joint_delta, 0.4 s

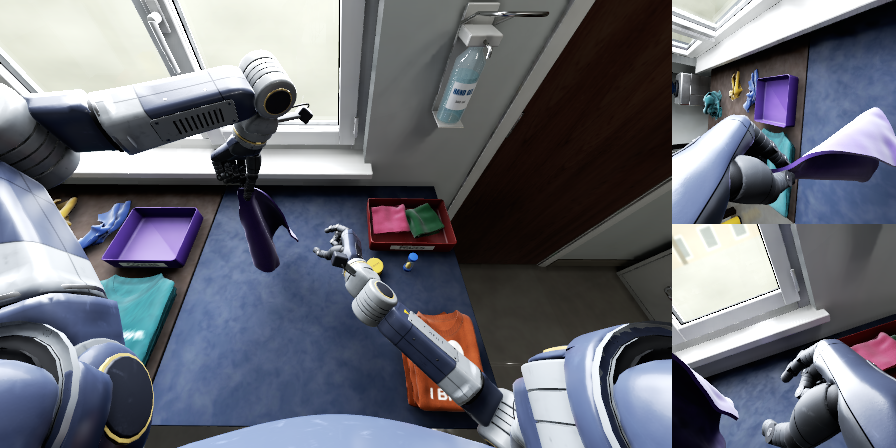R joints 98 14 -145 108 -37 -40 113, 445 34 204, 43 73 -53, 89 -45 11, 31, tips 15 15 124, 15 79 125, 6 44 74, -10 40 66, -22 40 59. L joints 28 104 -92 85 86 -115 94, 463 194 367, -46 8 -89, -60 -76 24, 0, tips 14 -44 124, 16 -54 126, 6 -45 63, -10 -43 56, -22 -42 51. Torso joints 663. Base. Head 0 54. Camera 106 0 754, 58 0 -81, 0 -100 0

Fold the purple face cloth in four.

R418374530355239466716500t500500500i500500500m500500499r500500499l500500500 L500500500500501499500501t507460475i510546470m500500500r500500500l500500500 B500500500
